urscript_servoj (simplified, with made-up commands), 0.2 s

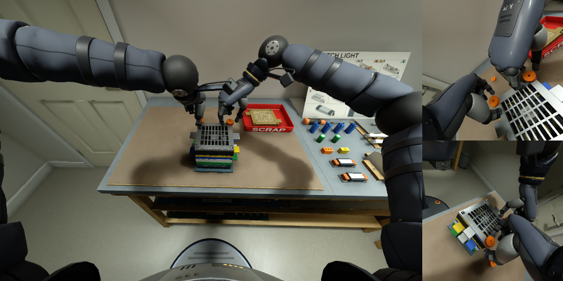R joints 97 35 -84 88 125 -77 -53, 503 -65 153, 0 0 -100, -28 96 0, 22, tips 15 21 124, 15 72 125, 6 44 74, -10 40 66, -22 39 60. L joints 122 26 -109 114 77 -70 87, 507 38 151, 0 0 -100, -100 7 0, 21, tips 15 -21 125, 16 -72 125, 6 -43 74, -10 -40 66, -22 -39 59. Torso joints 616. Base. Head 0 48. Camera 129 0 466, 67 0 -74, 0 -100 0
right: servoj([1.6889, 0.6076, -1.4668, 1.5331, 2.1765, -1.3425, -0.9330])
right: rq_move(198)
right: set_thumb([0.015, 0.021, 0.124])
right: set_index([0.015, 0.072, 0.125])
right: set_middle([0.006, 0.044, 0.074])
right: set_ring([-0.010, 0.040, 0.066])
right: set_little([-0.022, 0.039, 0.060])
left: servoj([2.1253, 0.4617, -1.8962, 1.9858, 1.3445, -1.2280, 1.5128])
left: rq_move(198)
left: set_thumb([0.015, -0.021, 0.125])
left: set_index([0.016, -0.072, 0.125])
left: set_middle([0.006, -0.043, 0.074])
left: set_ring([-0.010, -0.040, 0.066])
left: set_little([-0.022, -0.039, 0.059])
set_torso([0.616])
set_base([0.000, 0.000, 0.0000])
set_head([-0.0016, 0.8370])

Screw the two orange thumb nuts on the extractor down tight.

right: servoj([1.6625, 0.4493, -1.4333, 1.3098, 2.2535, -1.6587, -1.3735])
right: rq_move(199)
right: set_thumb([0.015, 0.022, 0.125])
right: set_ring([-0.010, 0.040, 0.065])
right: set_little([-0.021, 0.039, 0.059])
left: servoj([2.1515, 0.2959, -1.9164, 1.8843, 1.4464, -1.4815, 1.9449])
left: set_thumb([0.016, -0.021, 0.125])
left: set_index([0.016, -0.071, 0.125])
left: set_middle([0.007, -0.044, 0.074])
left: set_little([-0.021, -0.039, 0.059])
set_base([0.000, 0.000, -0.0002])
set_head([-0.0026, 0.8369])
